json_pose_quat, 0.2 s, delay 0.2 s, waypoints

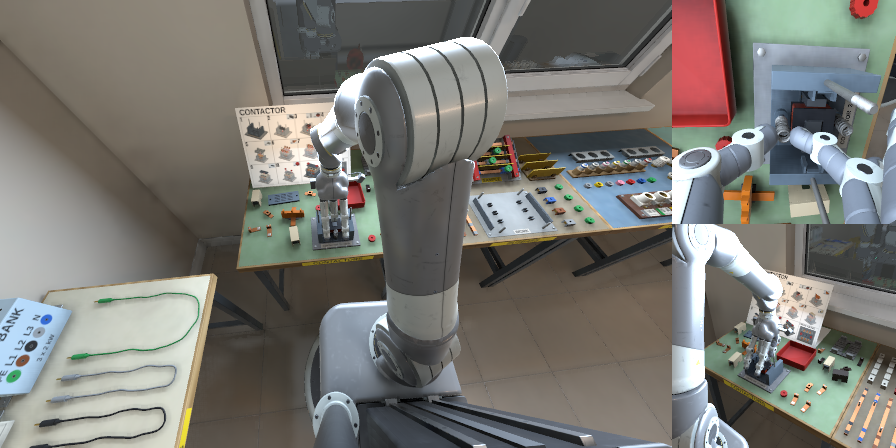R 489 134 78, -7 -2 -100, -100 -5 7, 10, tips 0 -18 175, 30 107 171, 0 15 178, -30 99 175. Base. Head -3 56. Camera 11 152 703, 56 -3 -83, -6 -100 0
{"arm": {"position": [0.489, 0.134, 0.078], "rotation": [0.029, 0.724, -0.689, -0.019], "gripper": 0.010, "thumb": [0.000, -0.018, 0.175], "index": [0.030, 0.107, 0.171], "middle": [0.000, 0.015, 0.178], "ring": [-0.030, 0.099, 0.175]}, "base": [0.000, 0.000, 0.000], "head": [-0.060, 0.974]}

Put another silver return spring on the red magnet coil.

{"arm": {"position": [0.489, 0.134, 0.074], "rotation": [0.023, 0.725, -0.688, -0.024], "gripper": 0.000, "thumb": [0.000, -0.012, 0.173], "index": [0.030, 0.108, 0.170], "middle": [0.000, 0.006, 0.174], "ring": [-0.030, 0.098, 0.175]}}
